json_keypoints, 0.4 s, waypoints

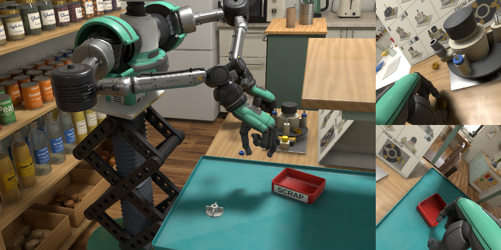R 533 -329 103, 0 -1 -100, 100 5 0, 22, tips 15 21 124, 15 73 125, 6 43 74, -10 40 66, -21 39 60. L 476 83 14, 1 0 -100, -92 -39 0, 9, tips 15 -30 124, 16 -64 125, 7 -45 63, -10 -42 56, -22 -42 51. Base. Camera 685 -1207 558, -33 86 -39, 94 34 -5
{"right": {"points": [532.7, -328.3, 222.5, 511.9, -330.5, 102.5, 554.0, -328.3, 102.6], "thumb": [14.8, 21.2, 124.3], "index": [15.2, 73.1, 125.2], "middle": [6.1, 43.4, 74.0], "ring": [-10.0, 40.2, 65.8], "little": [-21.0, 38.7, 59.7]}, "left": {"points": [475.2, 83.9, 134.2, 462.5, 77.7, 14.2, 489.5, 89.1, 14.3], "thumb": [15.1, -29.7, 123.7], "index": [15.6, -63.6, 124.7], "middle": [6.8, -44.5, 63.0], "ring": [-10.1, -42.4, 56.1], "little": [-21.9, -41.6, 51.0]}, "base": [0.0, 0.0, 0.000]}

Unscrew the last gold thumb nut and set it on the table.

{"right": {"points": [532.8, -328.3, 222.4, 512.7, -330.3, 102.2, 554.4, -328.4, 102.5], "thumb": [14.7, 21.3, 124.2], "index": [15.2, 73.8, 125.5], "middle": [6.0, 44.2, 73.7], "ring": [-10.0, 40.2, 65.7], "little": [-20.7, 38.6, 59.8]}, "left": {"points": [475.0, 83.6, 139.3, 458.5, 76.0, 19.3, 492.3, 90.2, 19.3], "thumb": [14.8, -23.8, 123.6], "index": [15.0, -69.7, 124.6], "middle": [6.8, -44.5, 63.9], "ring": [-10.5, -41.9, 56.6], "little": [-21.3, -40.7, 51.7]}, "base": [0.0, 0.2, 0.000]}
